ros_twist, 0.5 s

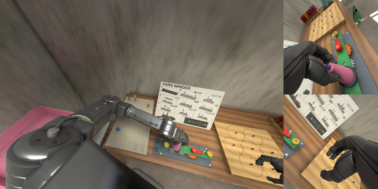R 403 -371 213, 1 0 -100, 91 43 1, 33, tips 12 16 104, 20 62 105, 5 62 105, -9 34 55, -18 33 50. L 376 -61 124, 0 -2 -100, -53 85 -2, 18, tips 13 -22 104, 20 -53 105, 5 -54 105, -8 -36 47, -18 -35 42. Base. Camera 123 37 699, 61 34 -72, 49 -87 0

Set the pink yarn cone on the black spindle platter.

right_twist: {linear: {x: 0.000, y: 0.000, z: 0.000}, angular: {x: 0.00, y: 0.00, z: 0.00}}
right_gripper: {position: 0.034}
right_thumb: {thumb_x: 0.000, thumb_y: 0.000, thumb_z: 0.000}
right_index: {index_x: 0.000, index_y: 0.000, index_z: 0.000}
right_middle: {middle_x: 0.000, middle_y: 0.000, middle_z: 0.000}
right_ring: {ring_x: 0.000, ring_y: 0.000, ring_z: 0.000}
right_little: {little_x: 0.000, little_y: 0.000, little_z: 0.000}
left_twist: {linear: {x: -0.001, y: 0.001, z: -0.002}, angular: {x: 0.00, y: 0.00, z: 0.21}}
left_gripper: {position: 0.003}
left_thumb: {thumb_x: -0.003, thumb_y: 0.000, thumb_z: -0.001}
left_index: {index_x: 0.000, index_y: 0.000, index_z: 0.000}
left_middle: {middle_x: 0.000, middle_y: 0.000, middle_z: 0.000}
left_ring: {ring_x: 0.000, ring_y: 0.000, ring_z: 0.000}
left_little: {little_x: 0.000, little_y: 0.000, little_z: 0.000}
cmd_vel: {linear: {x: 0.000, y: 0.000}, angular: {z: 0.000}}
